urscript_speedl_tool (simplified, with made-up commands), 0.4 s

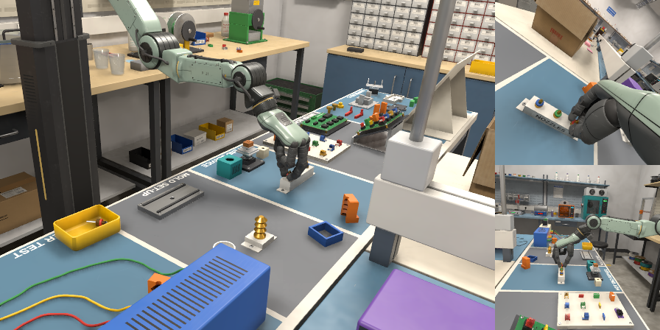R 139 486 1039, 5 100 -4, 76 -7 -64, 4, tips 19 41 149, 32 63 150, 8 66 150, -13 48 73. Camera 1412, 3 41 91, 100 -6 0

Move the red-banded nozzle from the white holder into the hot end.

speedl(in_tool([0.000, 0.001, -0.019, 0.00, 0.00, 0.00]), a=5)
rq_move(255)
set_thumb([0.000, 0.000, 0.000])
set_index([0.000, 0.000, 0.000])
set_middle([0.000, 0.000, 0.000])
set_ring([0.000, 0.003, -0.007])
